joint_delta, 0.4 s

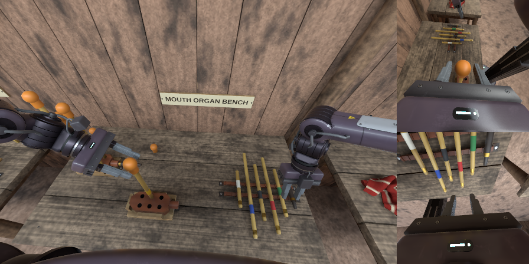R joints 105 56 -126 109 -81 17 137, 345 -298 179, -38 -1 -93, 0 -100 1, 33. L joints -44 79 49 128 -68 41 40, 334 212 339, -2 -79 -61, -100 3 0, 52. Torso joints 827. Base. Camera 132 6 735, 65 5 -76, 8 -100 0

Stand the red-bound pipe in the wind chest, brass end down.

R500500500501500500500500 L506493514492473512488500 B500500500
